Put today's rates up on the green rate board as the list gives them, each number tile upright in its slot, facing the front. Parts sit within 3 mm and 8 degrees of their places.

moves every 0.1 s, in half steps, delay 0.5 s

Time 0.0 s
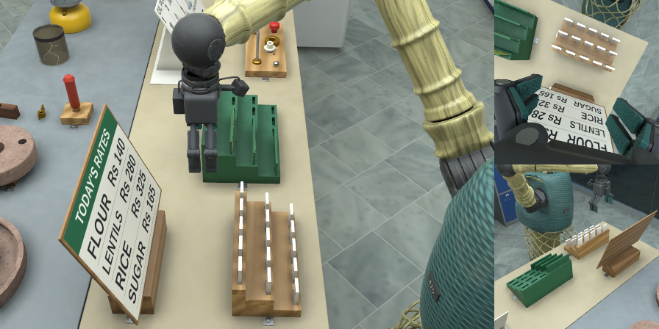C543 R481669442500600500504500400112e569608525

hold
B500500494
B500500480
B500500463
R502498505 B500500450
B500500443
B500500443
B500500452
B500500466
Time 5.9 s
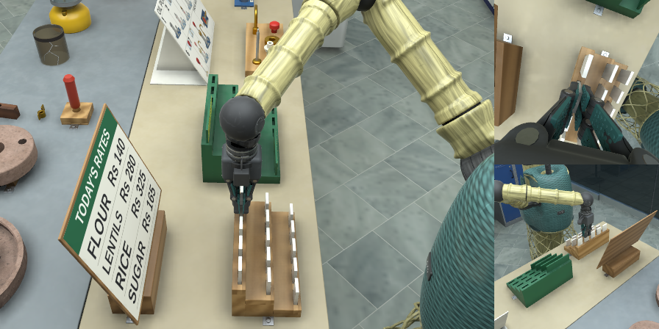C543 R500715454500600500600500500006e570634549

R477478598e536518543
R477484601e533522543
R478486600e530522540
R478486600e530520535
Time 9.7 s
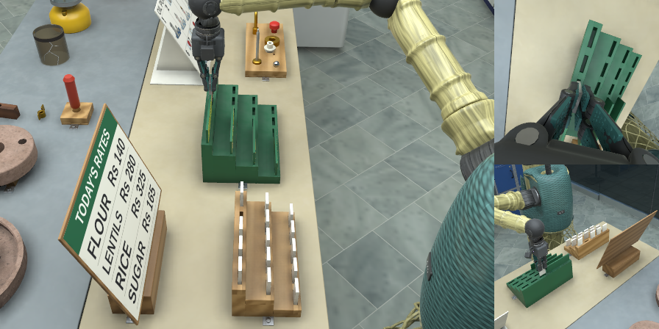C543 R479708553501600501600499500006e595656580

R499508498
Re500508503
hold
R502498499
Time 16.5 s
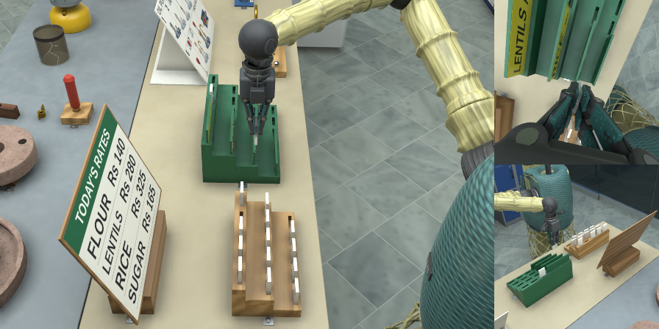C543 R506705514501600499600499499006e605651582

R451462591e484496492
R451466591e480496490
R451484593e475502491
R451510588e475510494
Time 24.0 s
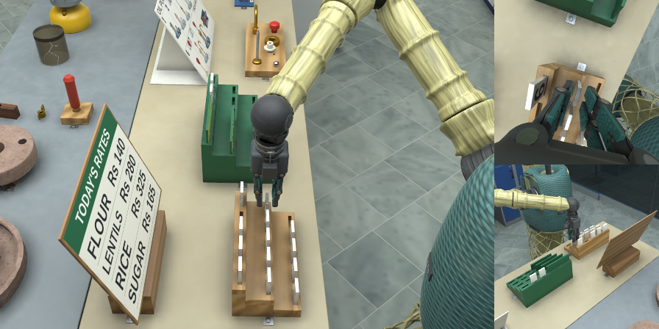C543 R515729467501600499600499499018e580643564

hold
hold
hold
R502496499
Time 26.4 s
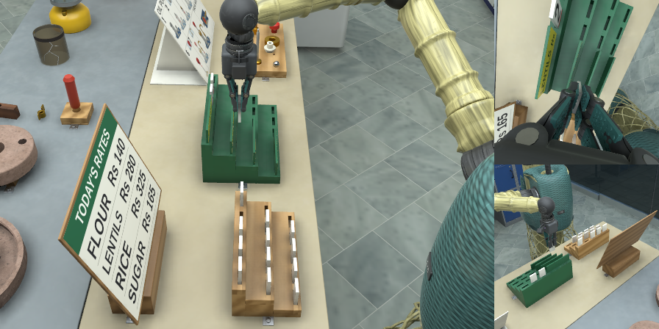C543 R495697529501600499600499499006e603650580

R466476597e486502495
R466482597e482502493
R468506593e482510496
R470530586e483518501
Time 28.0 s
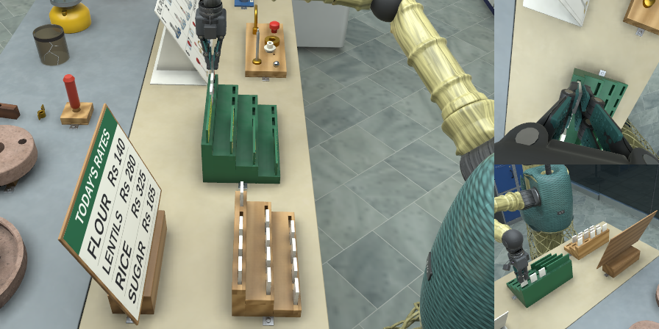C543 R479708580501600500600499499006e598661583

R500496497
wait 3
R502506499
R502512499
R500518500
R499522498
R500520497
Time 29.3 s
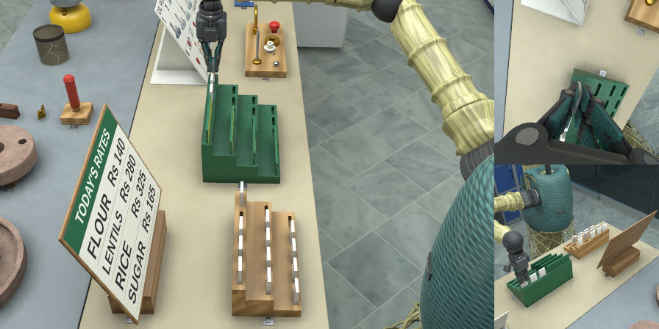C543 R479711580501600500600499499006e598662584

hold
R500498500500500500524
hold
hold
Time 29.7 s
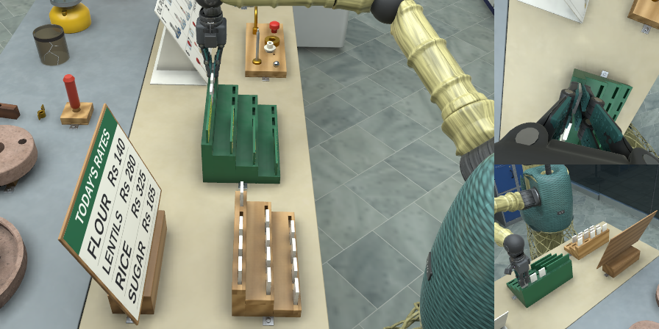C543 R479714580501600500600499499006e599662584

hold
R500496497
R500482497
R500462497e500492497
R502438496e500484493
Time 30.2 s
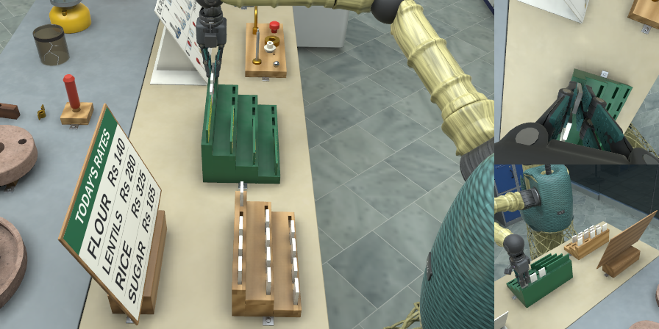C543 R479714580501600500600499499028e599662584

R503424490e500474487
R506416475e499468486
R510418454e503466485
R518450428e510476493
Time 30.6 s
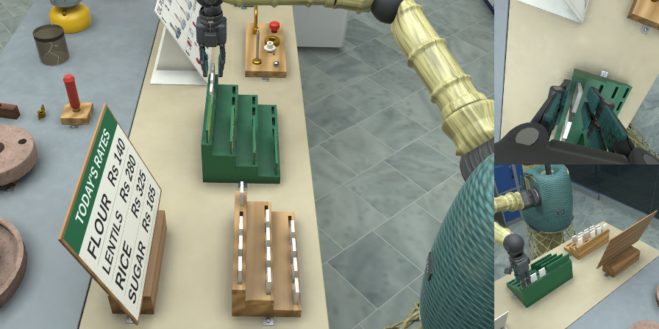C543 R479710580500600500600500499030e598661584

R525488408e514488499
R526510402e514492502
R526518399e508494501
R526518396e504494499
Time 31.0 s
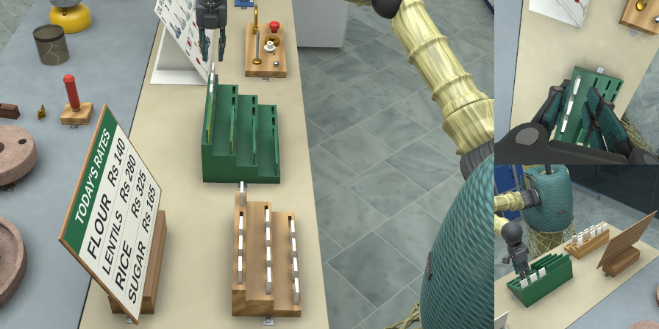C543 R480694576500600500600500499030e598655581

R526520396e500494497
R526520399e498492494
R526522399e494492492
R526522399e490490490
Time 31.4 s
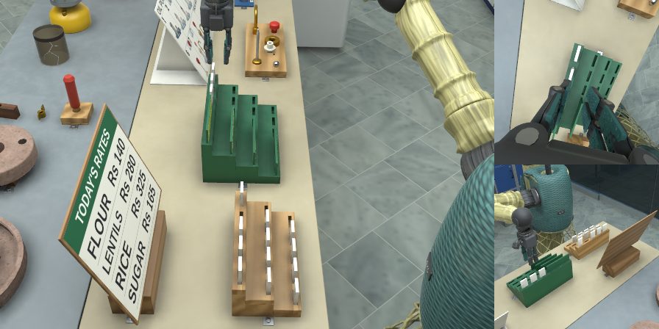C543 R485692557500600501600500499030e601652581

R525520398e485486487
R525520398e481486485
R528520398e478484481
R526520399e476482478
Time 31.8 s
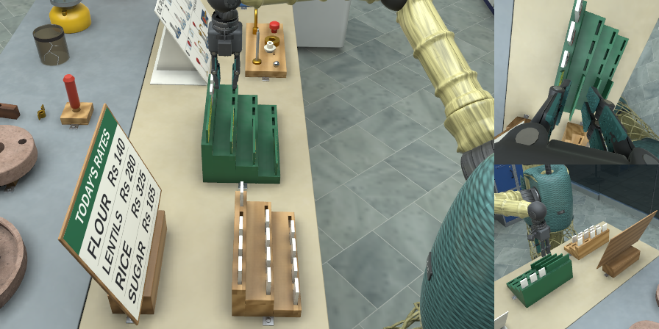C543 R491696534500600501600500499030e601650580

R526520399e472482476
R525522398e468482472
R525522398e466480468
R526522399e463478465
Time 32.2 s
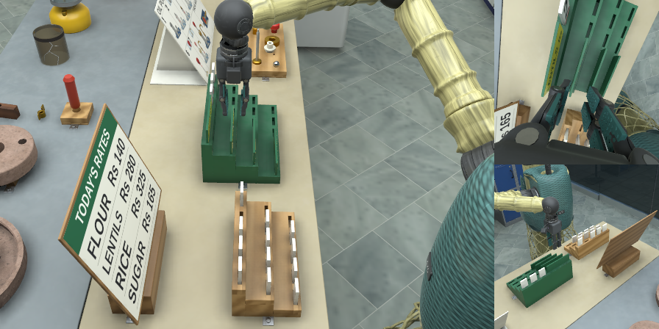C543 R496701512500600501600500499030e597646576

R528520398e461478462
R526520396e459478456
R525522398e456478453
R526524399e454478450
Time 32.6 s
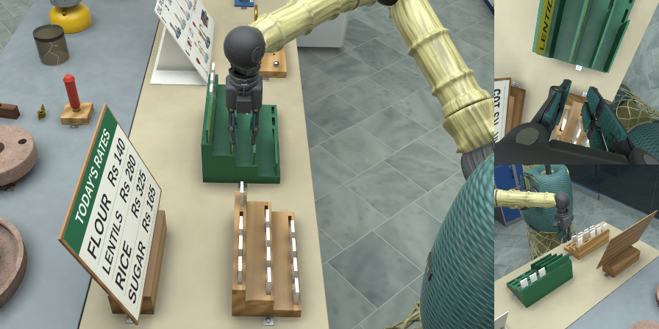C543 R502705490500600500600500499030e590642569

R526526402e454480447
R522528410e455484449
R519532423e459490453
R515534443e466496463
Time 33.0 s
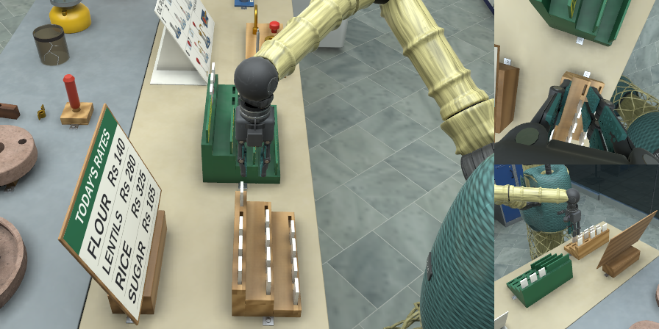C543 R508709468500600500600500499030e581636559

R511536461e473504475
R506530478e481508489
R501522492
hold
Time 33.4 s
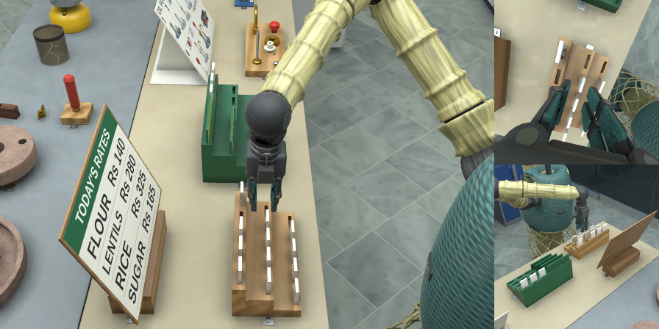C543 R513715447501600500600499499030e571632547

R502502499
hold
hold
hold
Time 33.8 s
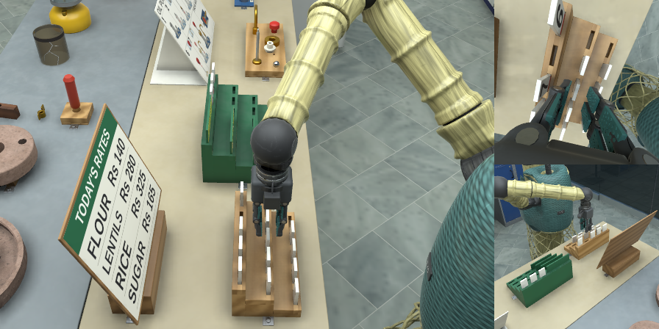C543 R515722440501600500600499499030e567633544

hold
R500500500
R498502501
hold
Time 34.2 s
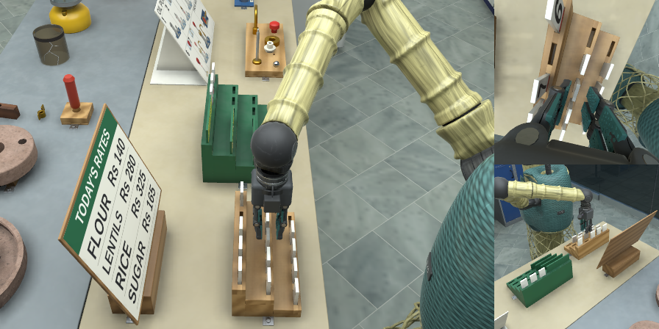C543 R515723440501600499600499499030e567633544

R500500500
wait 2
R500520500500500500494
R499540498500500500488
R500540497
R502528499
R502514499e492510503
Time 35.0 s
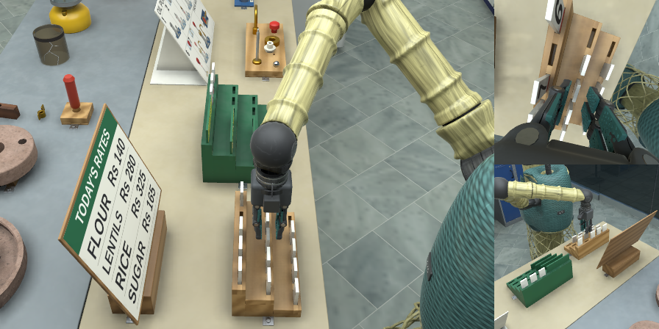C543 R515724440501600499600499499030e567633544

R500504500
hold
R500498500500500500482
hold
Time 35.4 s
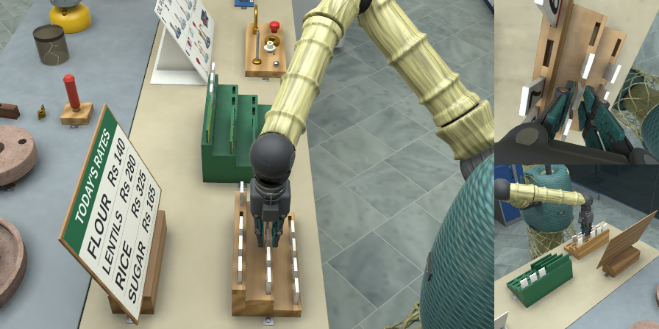C543 R515731440501600499600499499018e564635543

hold
hold
R500496500
R500480500
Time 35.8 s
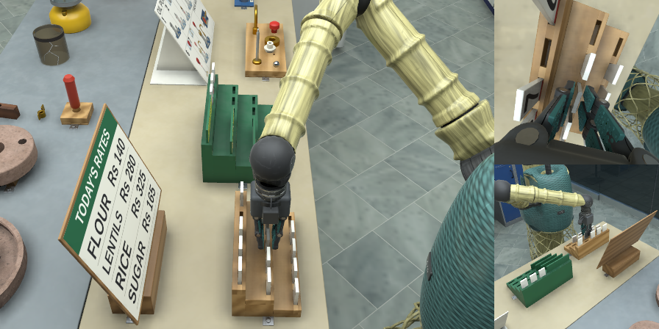C543 R515731440501600499600499499018e564636543

R500460500
R500440500e521482504
R501424504e528480506
R495414524e539480518
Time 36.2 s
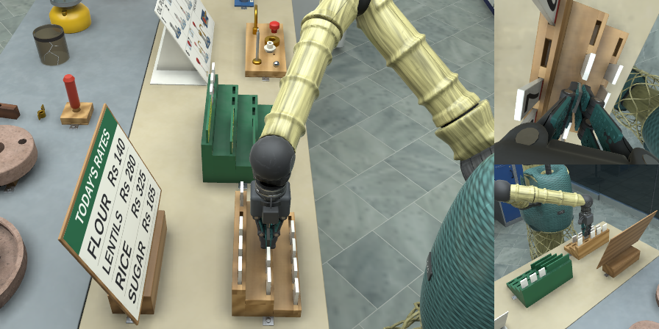C543 R515731440501600499600499499006e564636544

R493412546e547486532
R488428573e551500547
R482450592e550512555
R480470601e548522559
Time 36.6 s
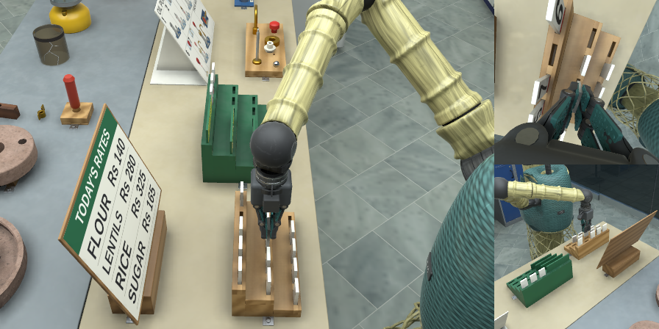C543 R515719441500600499600500499006e569632545

R479484604e545528556
R480490606503500500500e546530553
R479490607e543530550
R479490607e541530547
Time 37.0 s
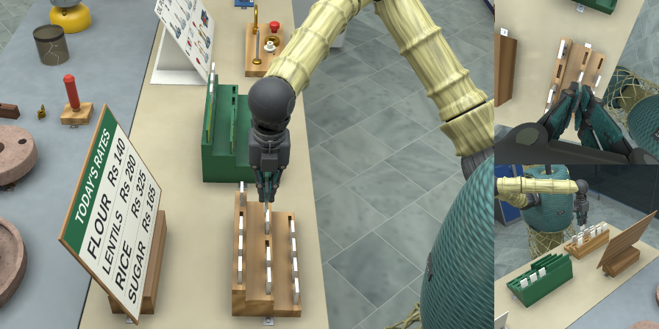C543 R512703456501600499600499499006e580631555

R479492607e540530542
R480492606e538530536
R480490606e536528533
R479490607e532528531
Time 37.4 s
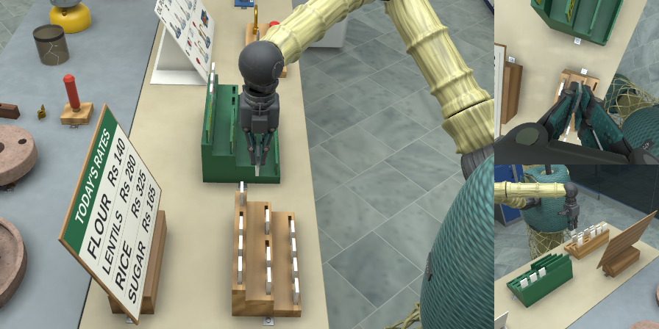C543 R507699482500600499600500499006e590638567

R478490605e528524526
R478492605e525524523
R479490607e523522520
R479492607e521520517
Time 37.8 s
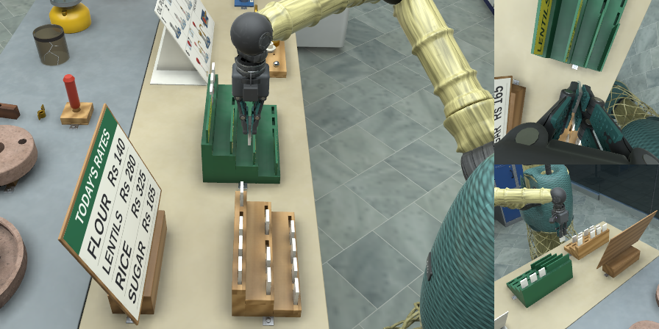C543 R503696506500600499600500499006e599645576

R479496604e517518515
R480518596e511524514
R482544585e508530517
R487568558e506534518
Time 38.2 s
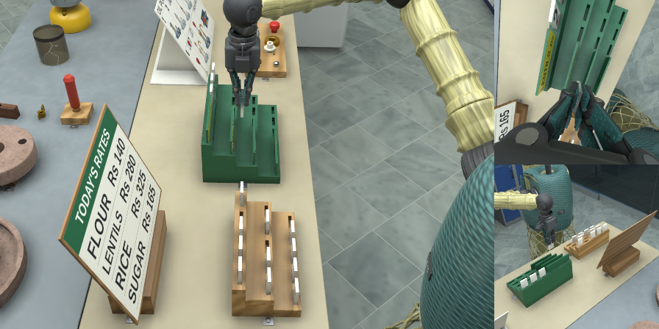C543 R499694527501600499600499500006e605651581

R493578530e504532515
R497572512
R500556503
R499538498
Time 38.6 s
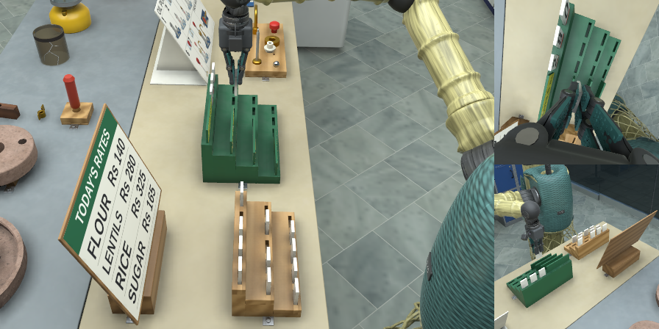C543 R495698548501600499600499499006e608656585

R499522498
R502510499
hold
hold
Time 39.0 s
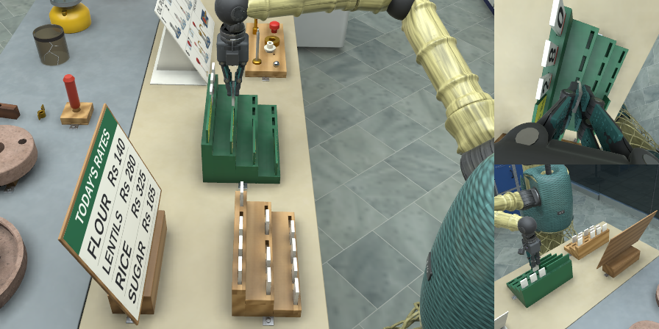C543 R494713553501600500600499500006e608662588

hold
hold
hold
R499506498
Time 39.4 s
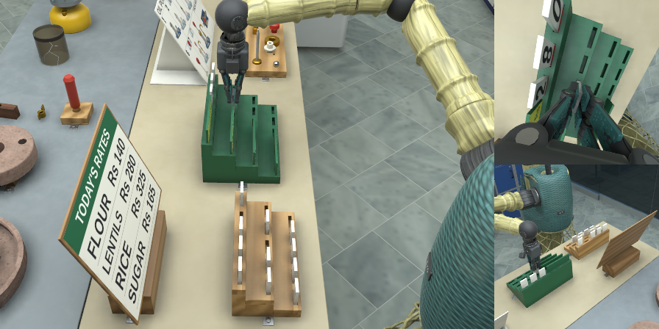C543 R494717553500600500600500499006e609663588

R498514497
R499520496
R500522497
R502520499
R500516500
hold
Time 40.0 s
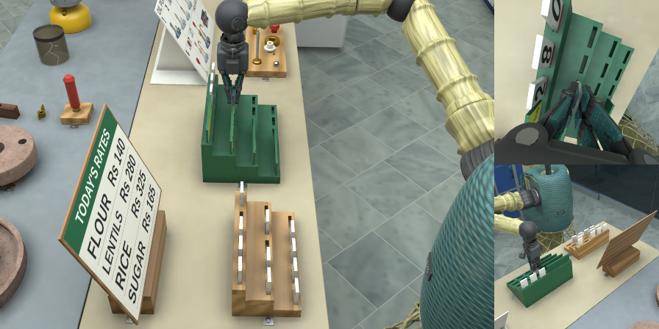C543 R493718553501600500600499499006e608663588

hold
R499502498500500500524
hold
hold
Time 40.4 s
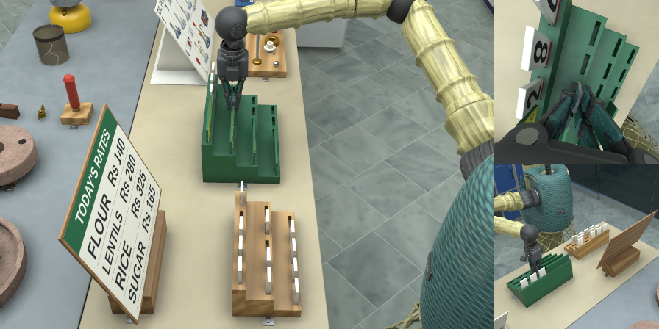C543 R494723553500600500600500499006e608664588

hold
R502494499e500506503
R502480499
R502464499
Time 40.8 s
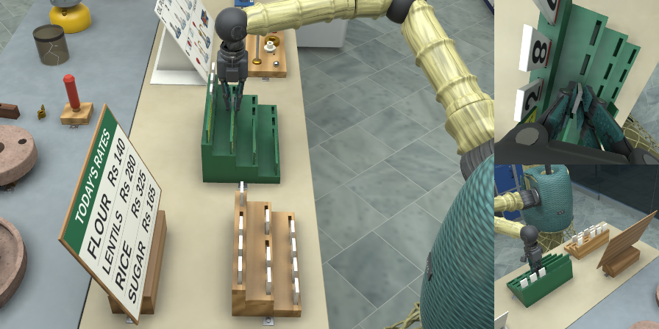C543 R493723553501600500600499499029e608664588

R501440494
R501428484
R506438455e493474488
R511458426e487478487
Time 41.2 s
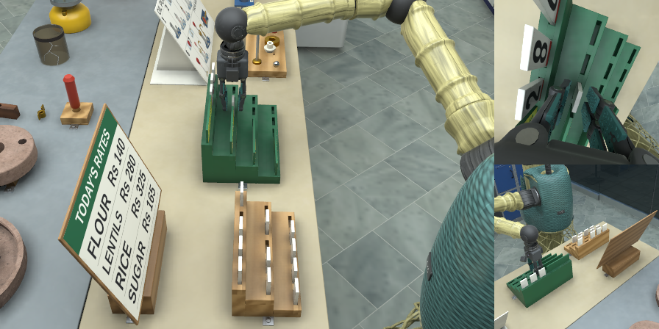C543 R494720553500600500600500499030e608665589

R514484406e483478485
R515500398e479480483
R517506394e475480481
R515508395e474478479
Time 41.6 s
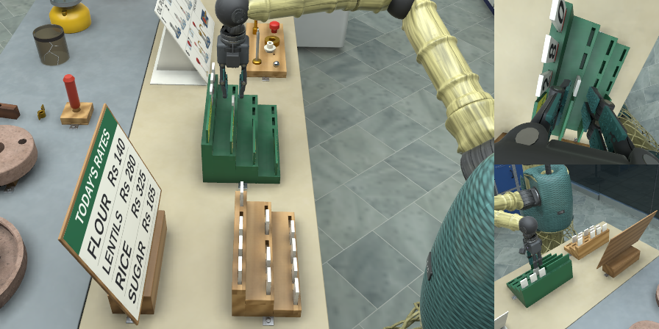C543 R494708548500600500600500499030e608659586

R515508395e469476476
R517508394e468476474
R517508394e462476471
R515508395e460474468
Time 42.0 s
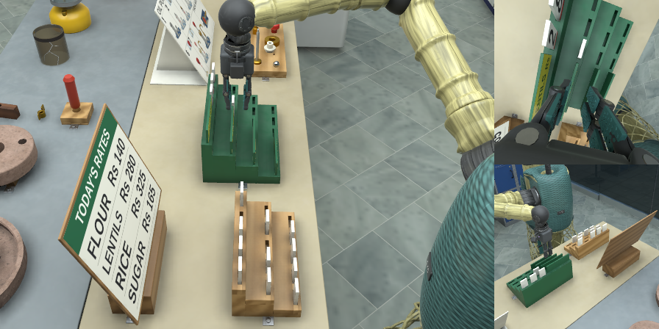C543 R498706527500600500600500500030e603654583

R515508395e459472463
R515508395e457474460
R517508394e454474457
R517508394e453472453
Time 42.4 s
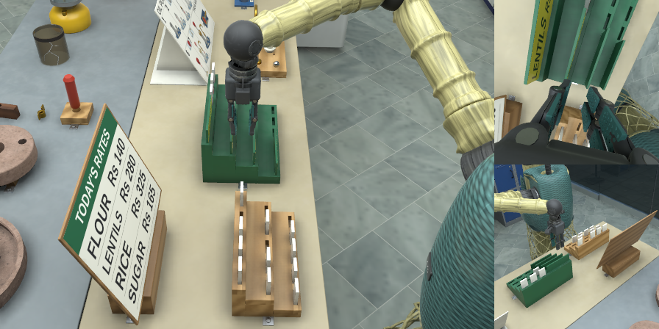C543 R501708503500600501600500499030e596649577

R515508395e453472448
R515508395e452472444
R517508394e449474441
R515508395e448476436
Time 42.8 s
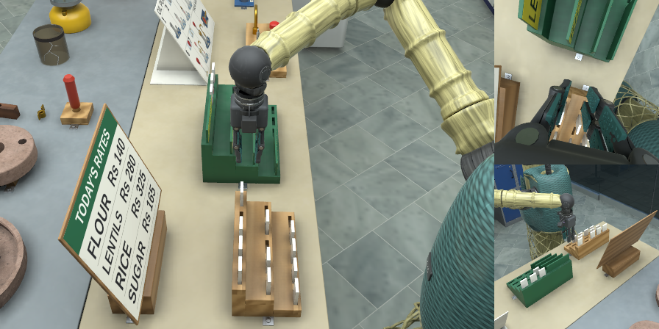C543 R505710477500600500600500499030e586642567

R514508393e450476432
R514508393e452478428
R515510395e453480425
R516512397e454482424
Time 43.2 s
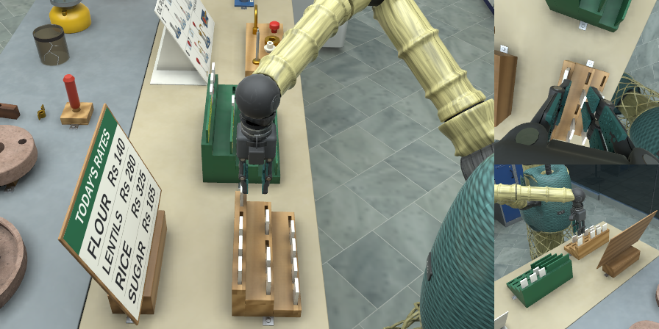C543 R508712457501600501600499499030e575635555

R513516405e457486427
R511522419e461494436
R508528438
R506530458
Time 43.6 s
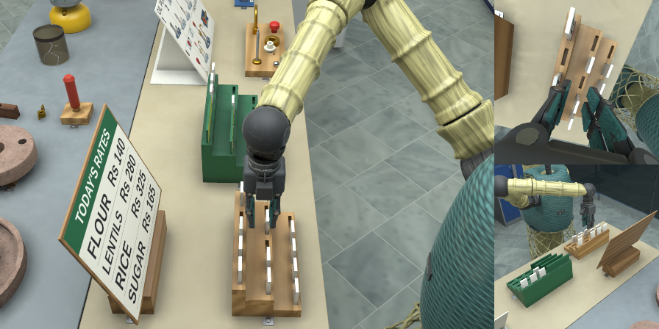C543 R512714434501600501600499499030e565630538

R503526478
R501520492
R502510499
R500504500
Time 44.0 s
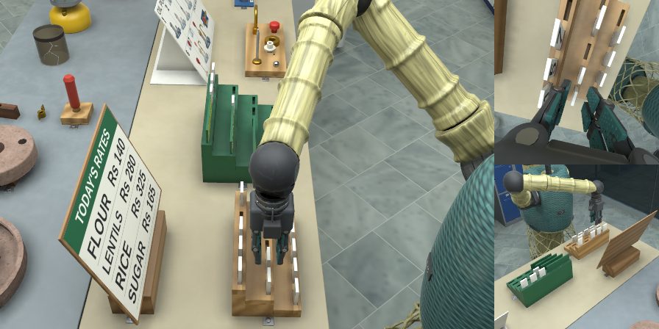C543 R515719415501600500600499499030e556628524

hold
hold
R500520500500500500493
R497540500500500500488e483520501
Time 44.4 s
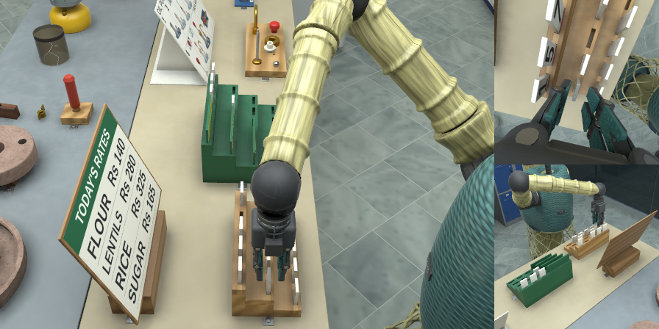C543 R515723413501600500600499499030e554628521

R497540500
R500528500
R502512499
hold
R500500500
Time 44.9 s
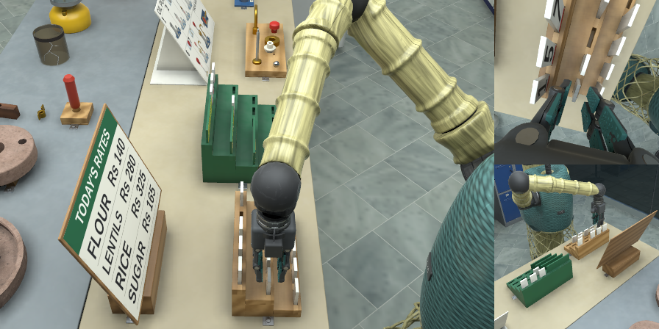C543 R515726413501600500600499499021e552631520

R500500500500500500482
hold
hold
hold
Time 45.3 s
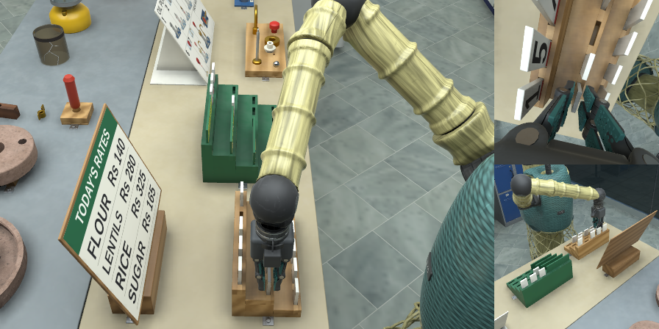C543 R515731413501600500600499499018e551632520

hold
hold
R502490499
R502472499
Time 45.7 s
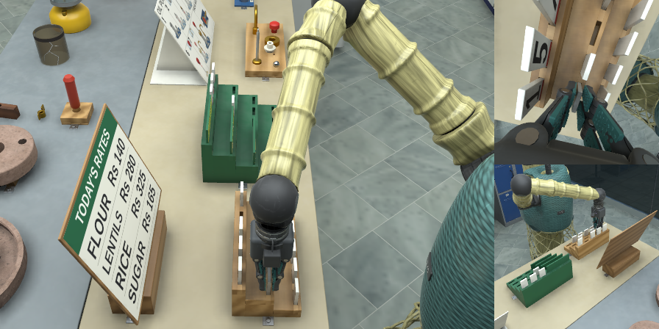C543 R515731413501600500600499499006e551632520

R501448502
R499428506e525482516
R498414517e531482527
R494408532e540478535
R493412553e545482546
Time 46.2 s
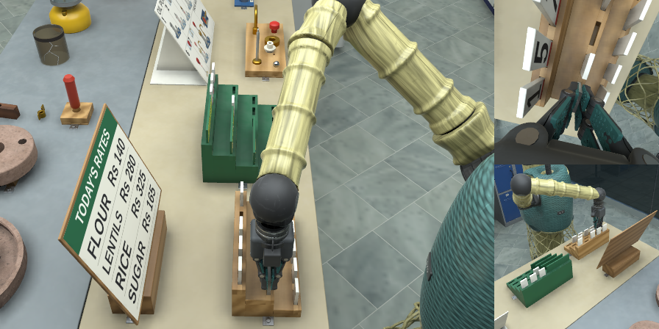C543 R515729413501600500600499499006e552630520

R492428575e549494561
R486452594e548508572
R485474605e546518576
R484488608e546524576
